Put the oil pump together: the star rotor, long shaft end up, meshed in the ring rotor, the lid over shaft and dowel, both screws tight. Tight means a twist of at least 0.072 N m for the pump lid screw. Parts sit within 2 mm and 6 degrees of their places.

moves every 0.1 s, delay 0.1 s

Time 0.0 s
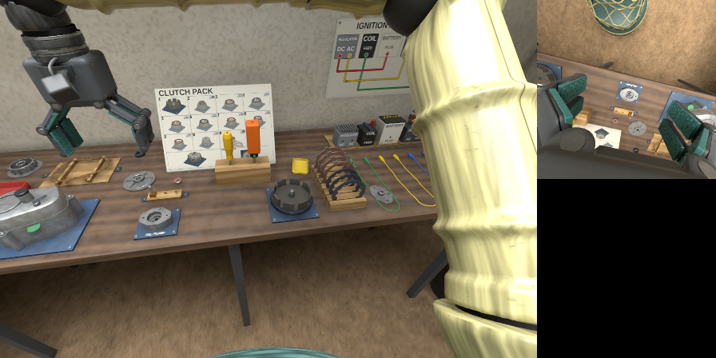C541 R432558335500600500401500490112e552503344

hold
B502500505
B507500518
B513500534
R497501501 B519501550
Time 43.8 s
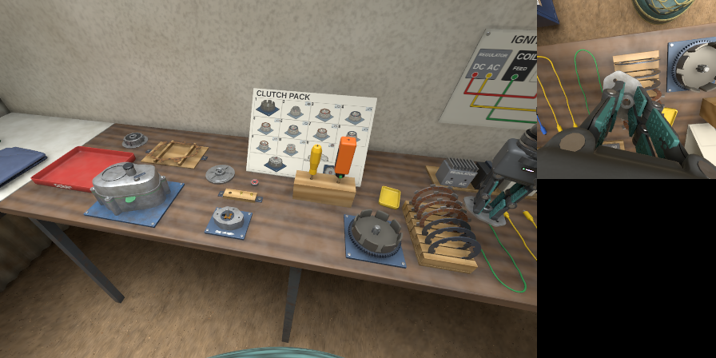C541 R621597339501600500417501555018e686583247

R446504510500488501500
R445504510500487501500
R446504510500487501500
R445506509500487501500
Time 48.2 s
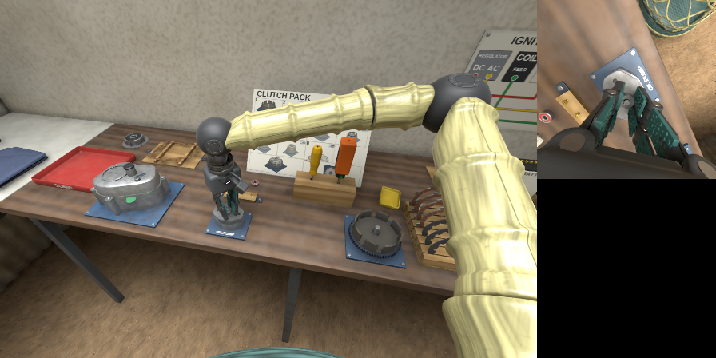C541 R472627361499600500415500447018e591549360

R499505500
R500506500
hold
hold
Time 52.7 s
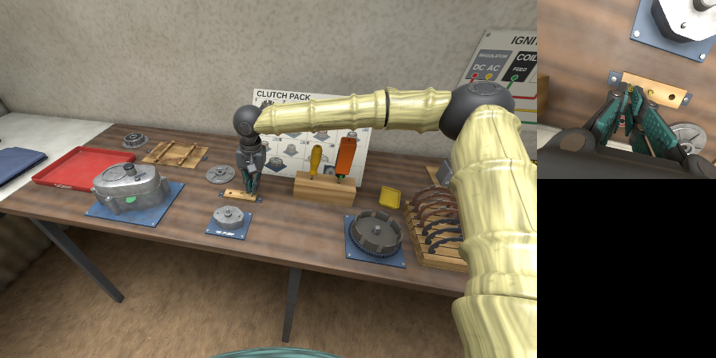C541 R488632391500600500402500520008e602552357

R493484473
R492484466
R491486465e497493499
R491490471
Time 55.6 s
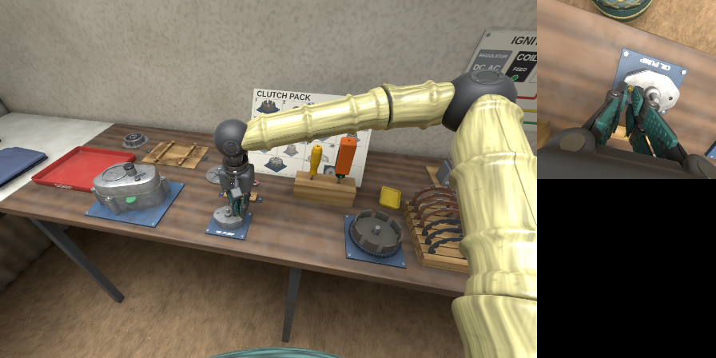C541 R481629364500600500402500520016e599547357

hold
R500499499
R500494500
R500490502
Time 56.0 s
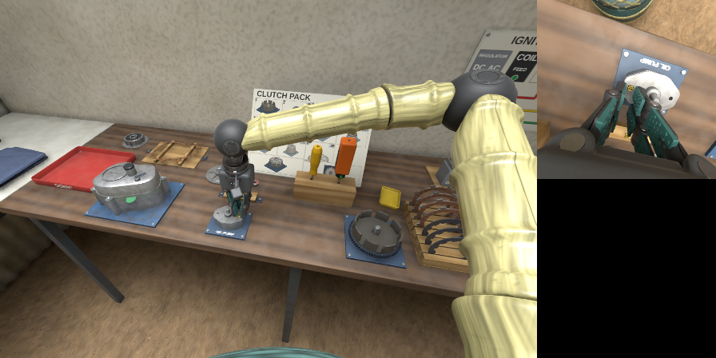C541 R481629364500600500402500520014e599547357

R500492509
R500498518500500500510
R499501531
R498502542500500500518e495508504
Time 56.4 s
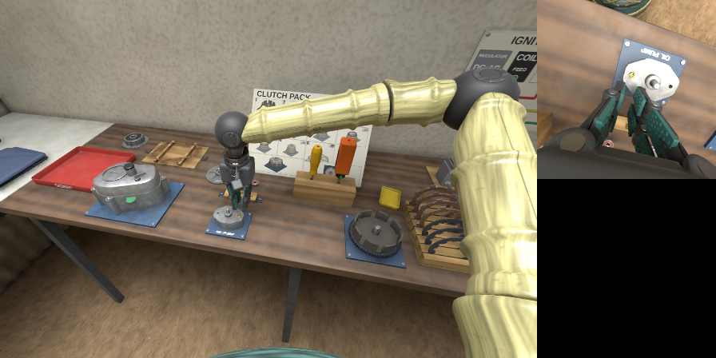C541 R481626370500600500402500520022e599546357

R497501548e493509505
R498501547500500500503e491507505
R499499539e492505504
R499498528
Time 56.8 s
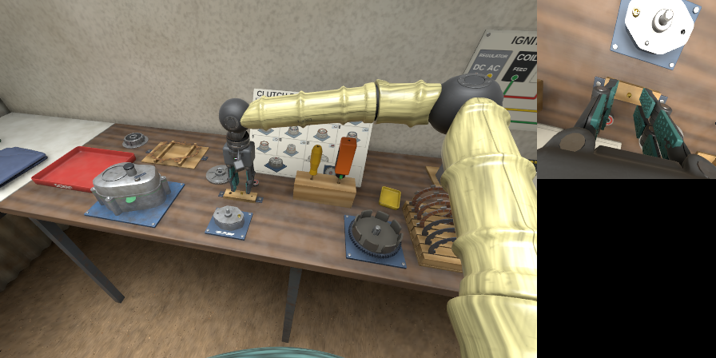C541 R480627391500600499402500520036e595550359

R499498514
hold
hold
hold
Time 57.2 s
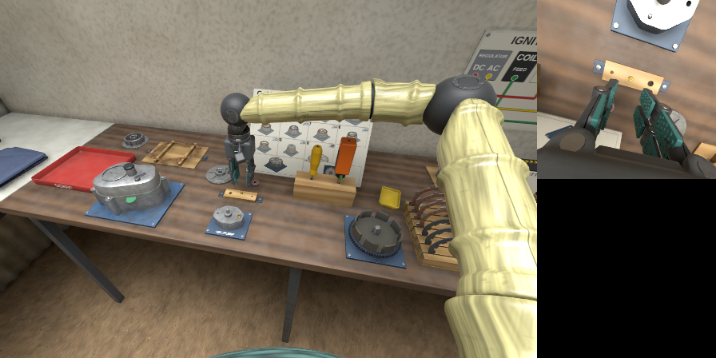C541 R480626395500600499402500520036e594550359

R500505499501500500493
R499511497501500500484
R499515496
R499517496
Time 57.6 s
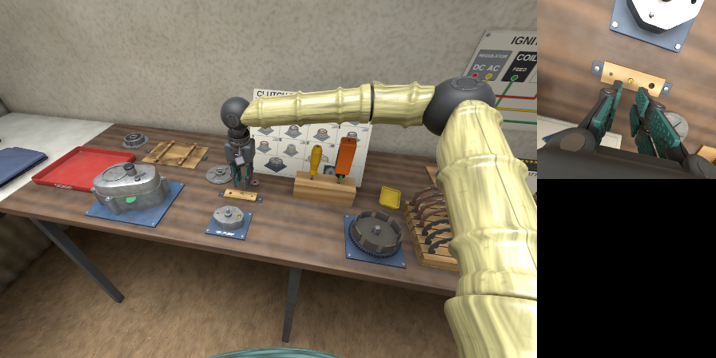C541 R480629394500600501402500520020e594550359

R499515497
R499511499
R499506500
R500502500
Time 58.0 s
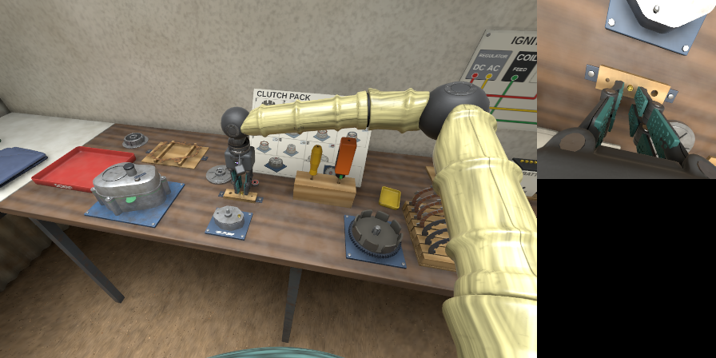C541 R480635393500600501402500520020e593553360

hold
R500500500500500500480
hold
hold
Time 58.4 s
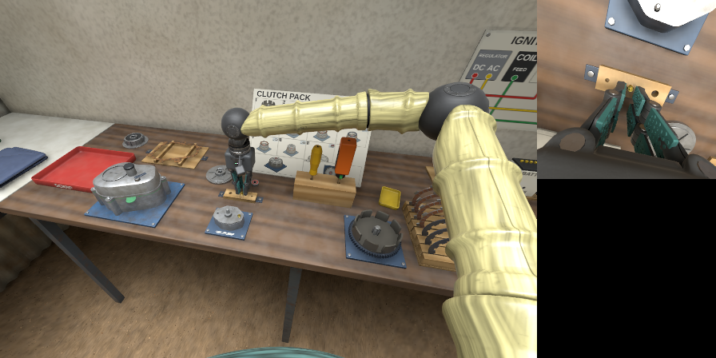C541 R480635393500600500402500520008e593553360

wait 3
R500494499
R499488499
R497487496
R494489491
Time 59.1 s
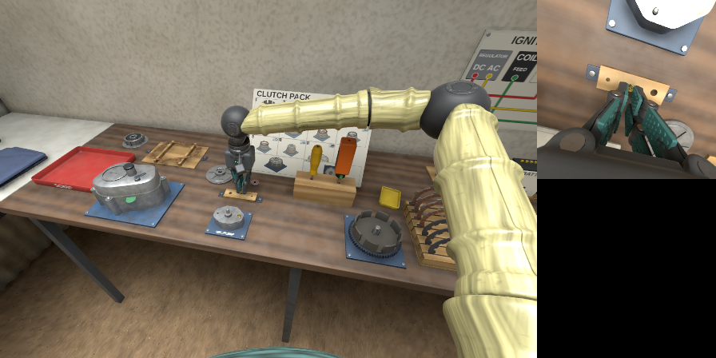C541 R480633393500600501402500520008e593552360

R488488483
R482485476
R478485470
R477487469
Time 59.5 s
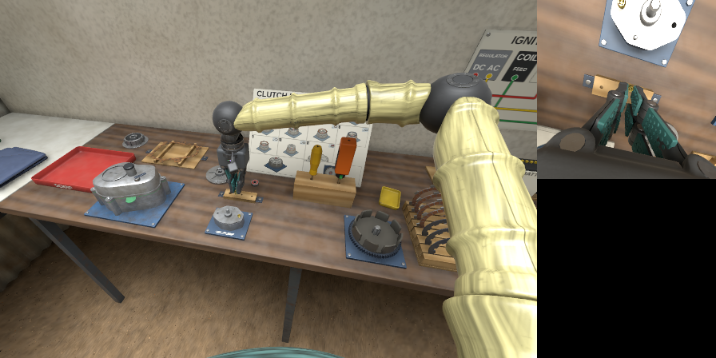C541 R475628386500600501402500520008e591548360

R481490474e486494502
R487493482e491499502
R493497491
R498500497
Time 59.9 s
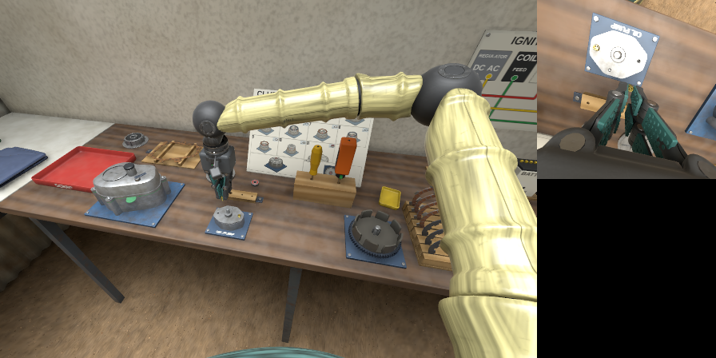C541 R467623376500600501402500520008e585545361

hold
R500500500
R499500499
R497501491
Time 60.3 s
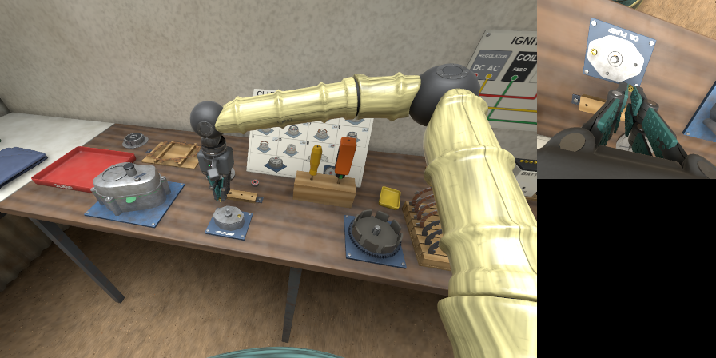C541 R466623375500600501402500520008e585545361

R496504482
R496508481
R497511485
R498510493
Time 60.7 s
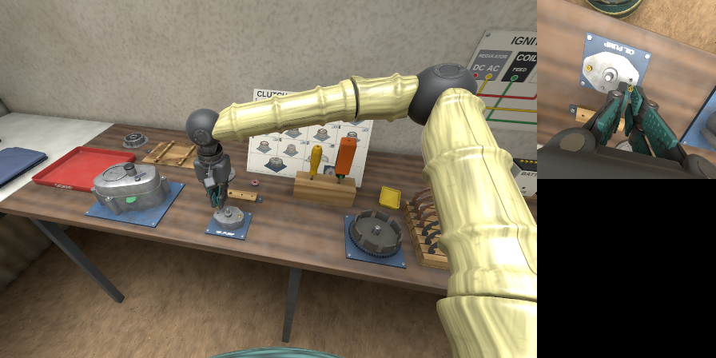C541 R465626368500600501402500520008e583545361

R499506498
R500504499
R500503499
R500502499
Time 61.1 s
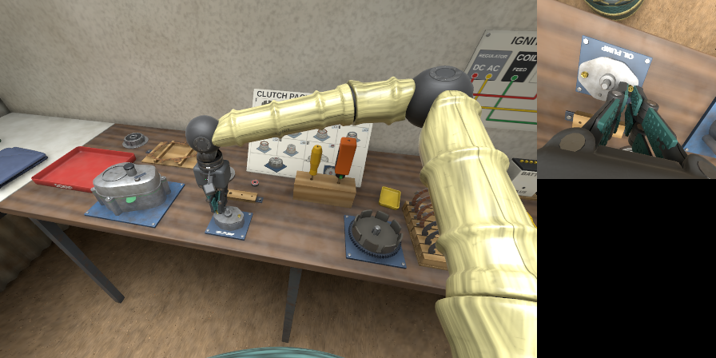C541 R465628367500600501402500520008e583546361

hold
R500500500
R500500501
R500501500
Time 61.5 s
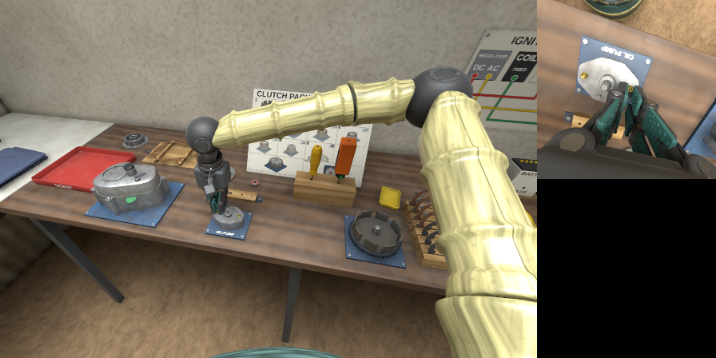C541 R465629367500600501402500520008e583547362

hold
hold
hold
R500499500500500500510
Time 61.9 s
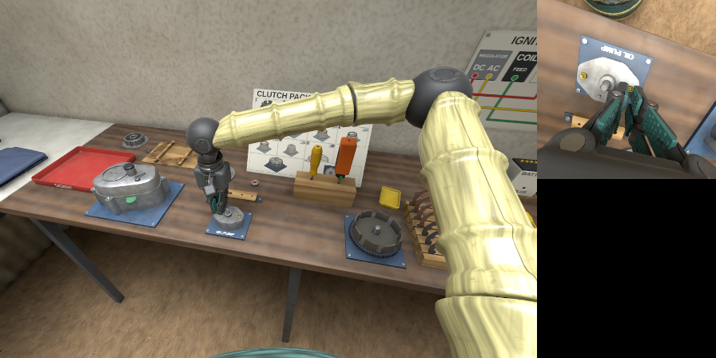C541 R465629367500600501402500520008e583547361

R500500500500500500506
hold
hold
R499498500
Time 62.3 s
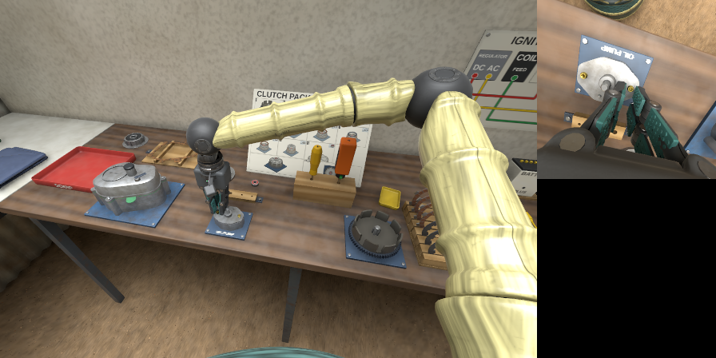C541 R465629367500600501402500520014e583547362

R500490500
R502481500500500500503
R510473501
R521469503500500500508
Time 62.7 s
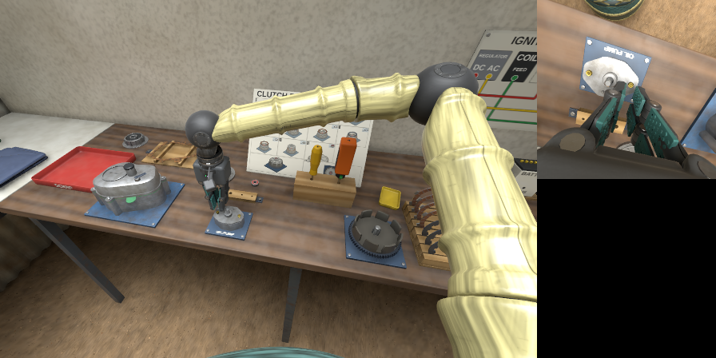C541 R466624367500600501402500520017e584545361

R533468505
R540470505499500500507
R544473505e543495483
R546475506500500499508e543496481
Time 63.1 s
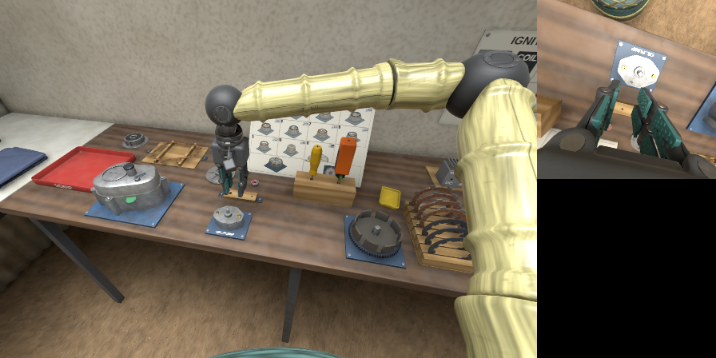C541 R480610369499600500402499520029e597539355

R547477506e543496479
R547477505500500500508
R547477504
R547477504499500499508
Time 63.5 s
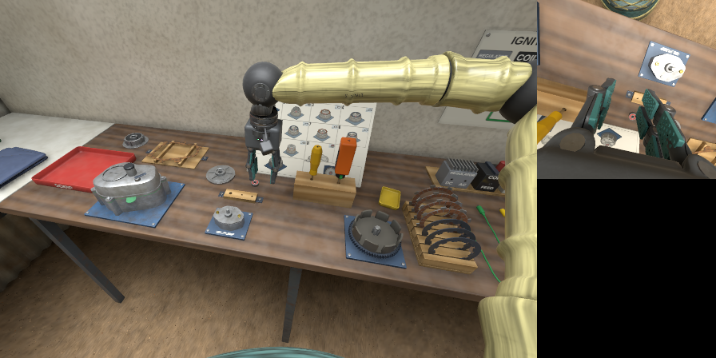C541 R501600372499600501402499520045e616538346

R547477504
R547477504500500499507
R547477504e534504474
R547476505500501499506
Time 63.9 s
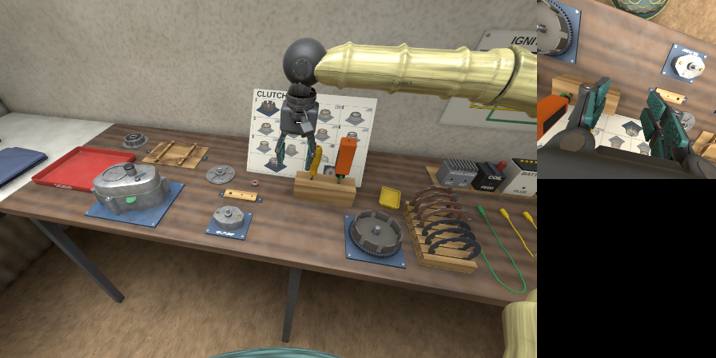C541 R521590373499600501402499520059e633537334

R547478506
R546479507499500499504
R546481509
R544485511
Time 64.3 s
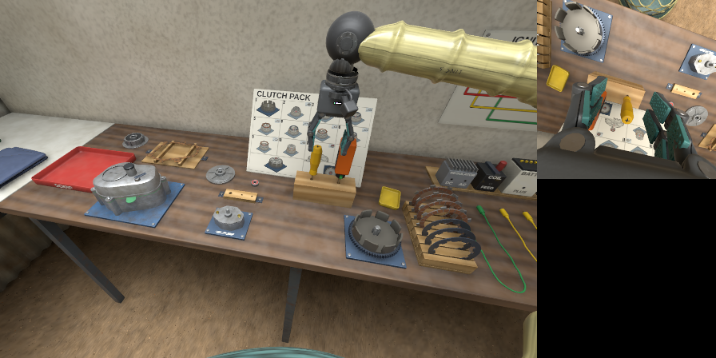C541 R541581376499600500402499520068e647539323

R534491510
R524495508
R511498504
R503499502
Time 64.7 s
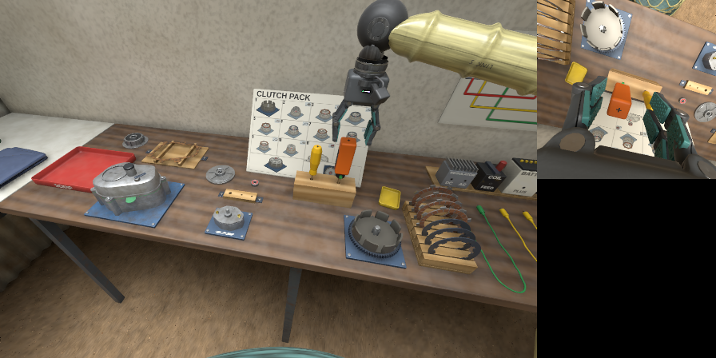C541 R555577380499600500402499520068e654541315

hold
hold
R501507504501502500500e501505501
R502515509501503500500e501509503
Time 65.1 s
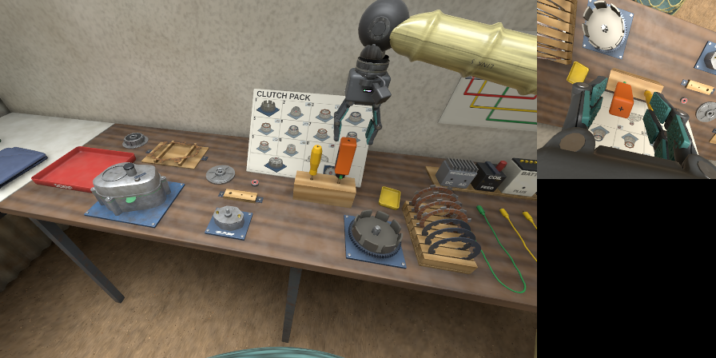C541 R555577380500600500402500521068e654541315

R503526513500503500500e500512505
R503534515
R503539514
R502538511
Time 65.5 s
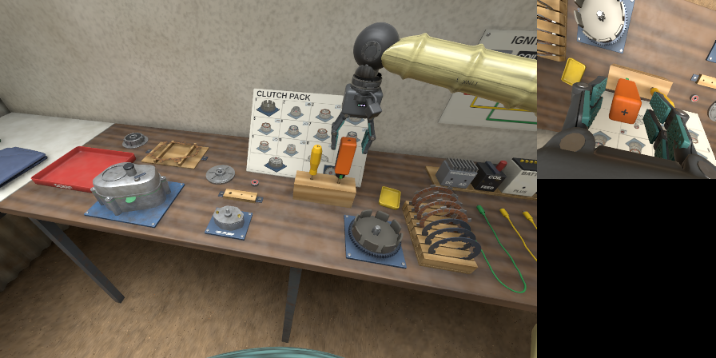C541 R557589386500600500403500524068e654545317

R501531506
R500522502
R499511500
hold
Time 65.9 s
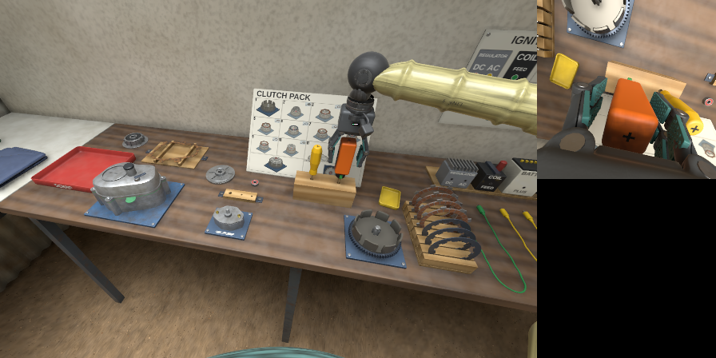C541 R557602389500600500403500524068e655550318

hold
R500500499500500500460
R500500499500500500460
R500500500500500500460
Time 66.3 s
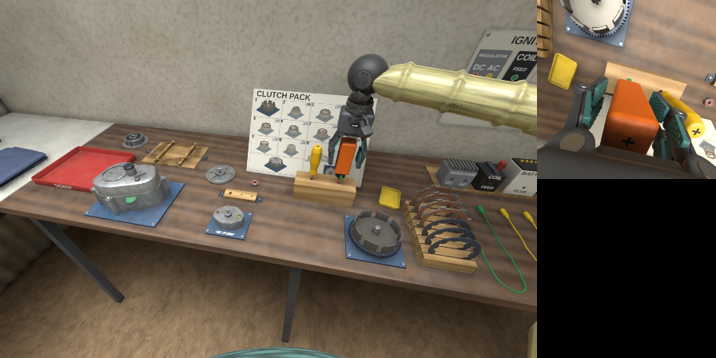C541 R557602388500600500403500524057e655550318

R499499500500500500460
R499500500500500500490
R499500500500500500490
R499500500500500500490
hold
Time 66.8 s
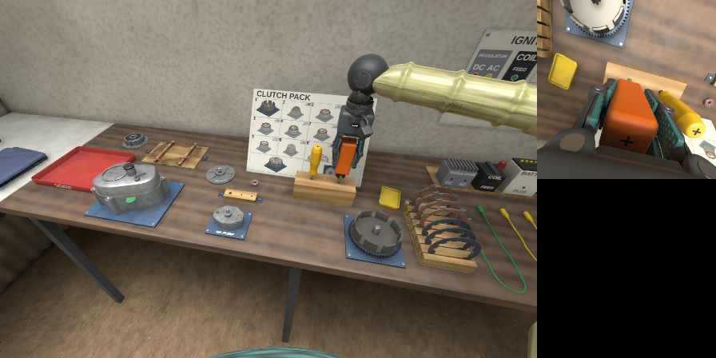C541 R557602389500600500403500524042e655550318

hold
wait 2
R500489500
R500477499
R499464499
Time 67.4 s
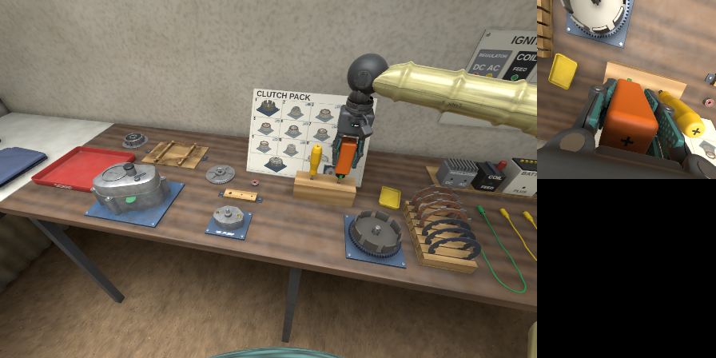C541 R557601388500600500403500524042e655550318

R498458499e497489500
R498466498e497490500
R498479497e498491499
R493489490e498495500
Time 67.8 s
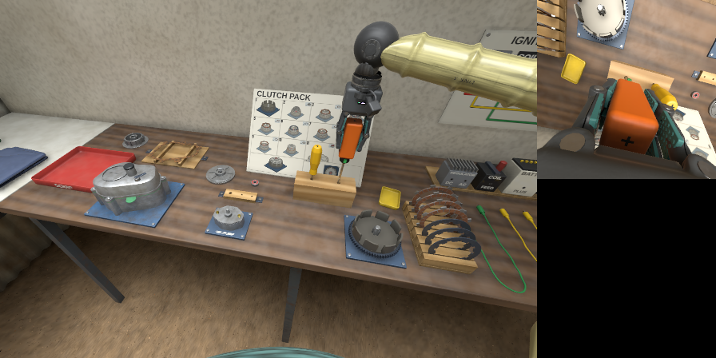C541 R557586388500600500403500524042e654545317

R485493481
R474494472
R464493467
R456494469500499500500
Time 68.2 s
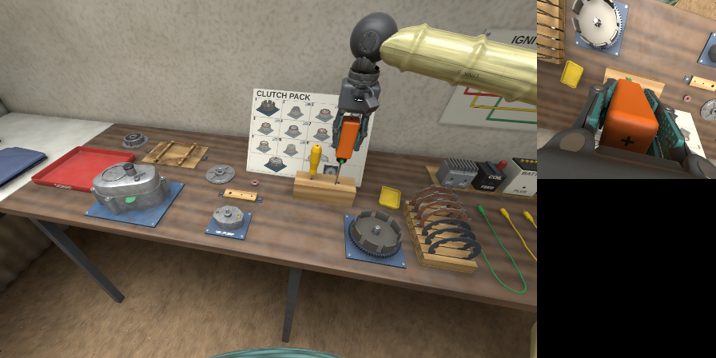C541 R551583381500600500403500524042e652542318

R450497474
R446499481499499500500e468486527
R444500487
R443501493500499501500
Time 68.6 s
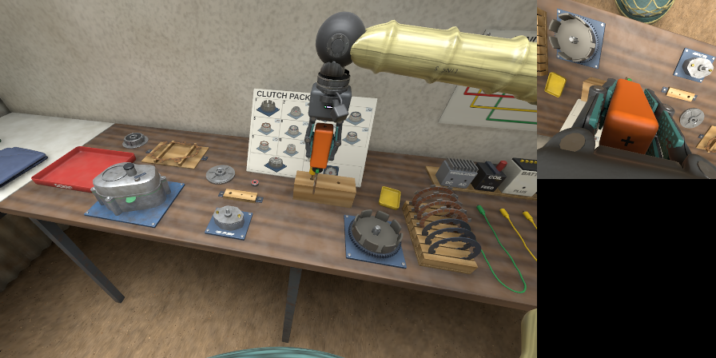C541 R531581369500600501403500523042e642536326

R443502496500498501500
R442502496
R442503496
R443502496e452492525
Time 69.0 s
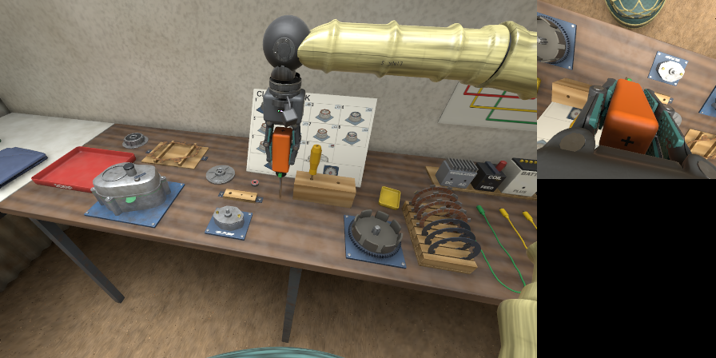C541 R506583367500600500402500521042e623529338

R447502495500499500500
R458502497
R470502498
R484500499
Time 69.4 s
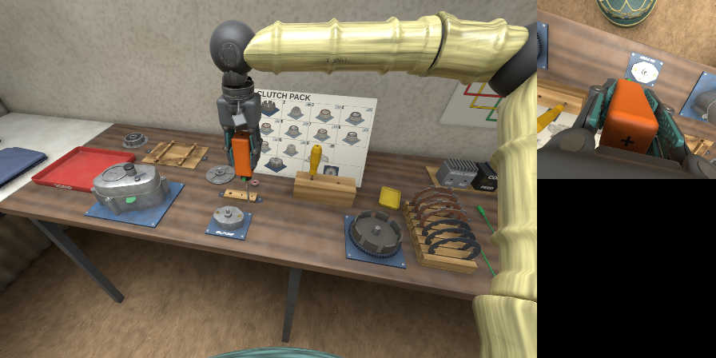C541 R485584365501600500402501520042e604526347

hold
hold
hold
R499501496500500501500
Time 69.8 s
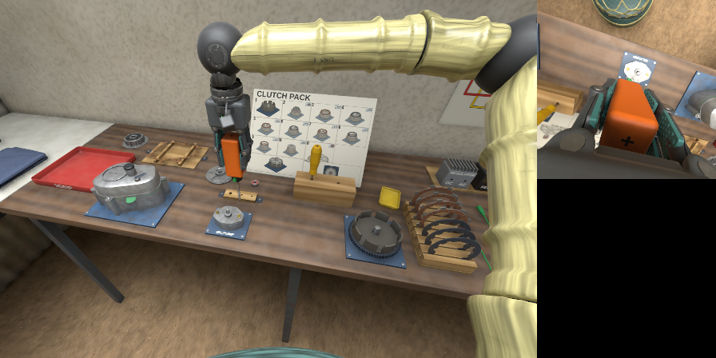C541 R481584365500600500402500520042e600525348

R499504492
R499508489
R498510488500500501500
R498510491
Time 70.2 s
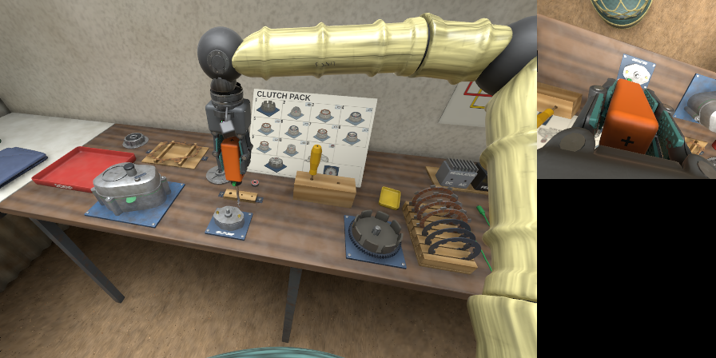C541 R480587362499600500402499520042e600526349

R500509496
R500505499
hold
hold
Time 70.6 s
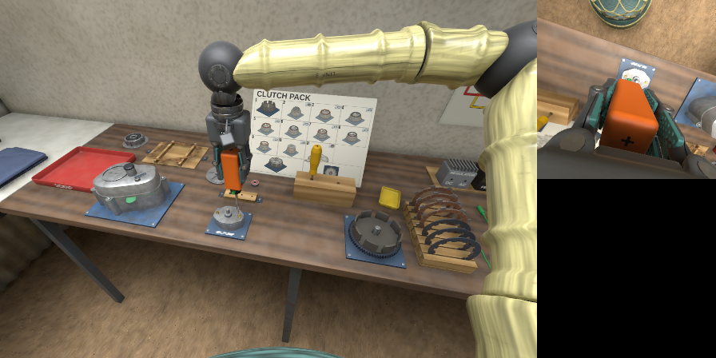C541 R480591360499600500402499520042e601527349

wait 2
R500499500
R501501500
R501504499
R501506499
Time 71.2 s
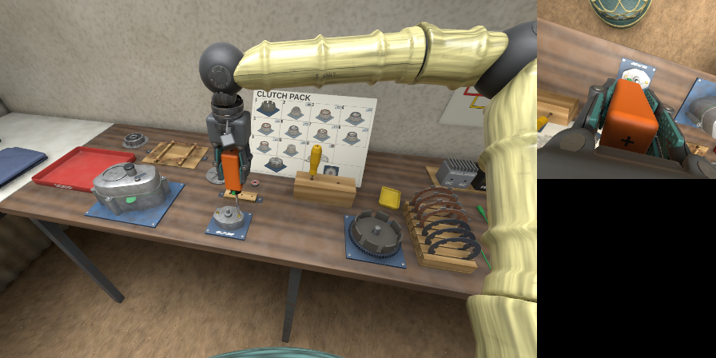C541 R480591360499600500402499520042e601527349

R500506500
R499506500
R500506500500501500500
R500506500
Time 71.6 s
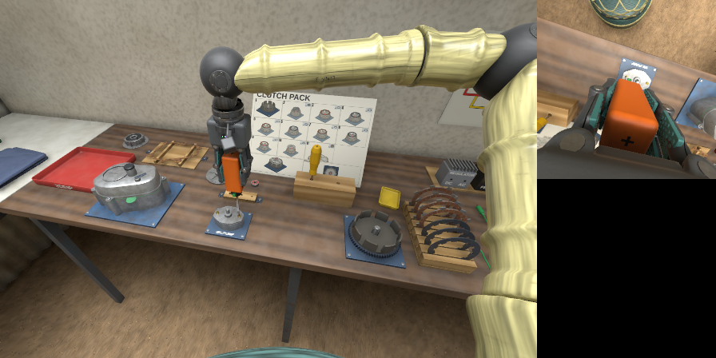C541 R480593360499600500402499520042e601528350

hold
hold
hold
hold
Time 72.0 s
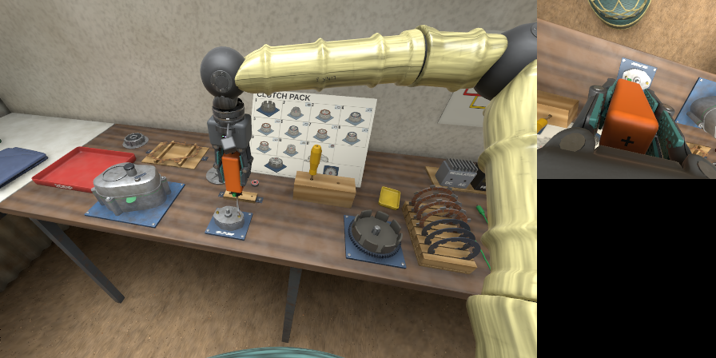C541 R481593360498600500402498521042e601528349

hold
hold
hold
hold
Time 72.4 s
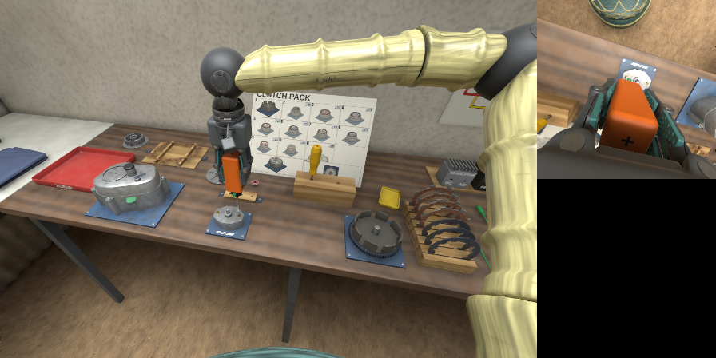C541 R481593360499600500402498521042e601528349

hold
R500506499500501500500
hold
hold
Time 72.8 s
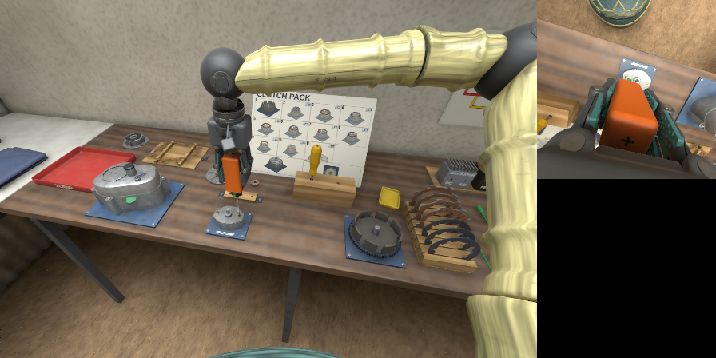C541 R481593360498600501402498522042e601528349

hold
hold
hold
R499505500
